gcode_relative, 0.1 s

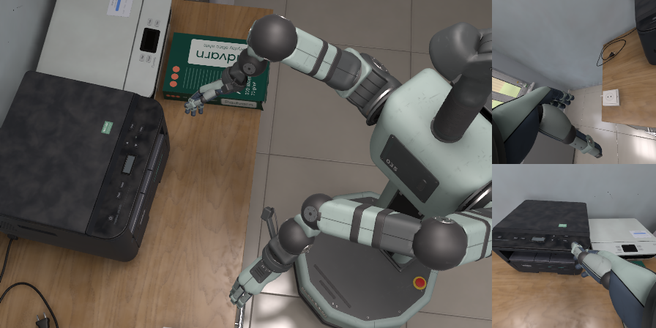R 354 -445 1076, 53 41 -74, 30 -91 -29, 2, tips 53 77 71, 25 94 100, 5 89 109, -14 81 104. L 538 -32 1151, 0 0 -100, -100 0 0, 81, tips 13 10 103, 18 -89 104, 3 -89 105, -11 -90 102. Camera 751 200 2501, -25 -31 -92, -79 62 1

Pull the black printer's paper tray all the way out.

T1 G91 G1 X5.9 Y2.6 Z-12.0 A2.9 B-1.3 C-5.0 S8.4
T1 M100 (thumb) 0.9 -0.8 0.7
